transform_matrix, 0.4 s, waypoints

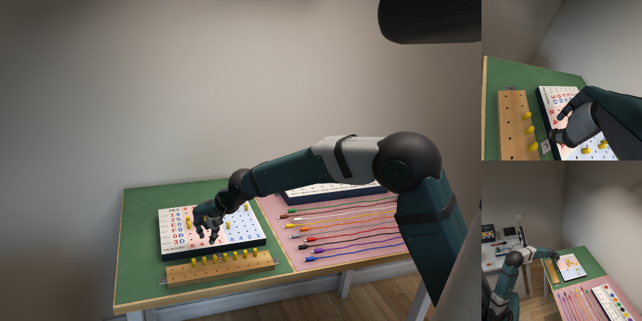R 454 460 86, 1 0 -100, 66 75 0, 10, tips 15 29 125, 15 65 125, 6 44 75. Camera -274 411 692, 89 -5 -45, -4 -100 3
matrix: -0.749 0.663 0.006 0.454 0.663 0.749 -0.002 0.460 -0.006 0.002 -1.000 0.086; gripper: 0.010; thumb: 0.015 0.029 0.125; index: 0.015 0.065 0.125; middle: 0.006 0.044 0.075

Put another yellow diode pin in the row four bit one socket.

matrix: -0.796 0.606 0.002 0.414 0.606 0.796 0.001 0.493 -0.001 0.002 -1.000 0.060; gripper: 0.011; thumb: 0.015 0.028 0.125; middle: 0.006 0.043 0.074
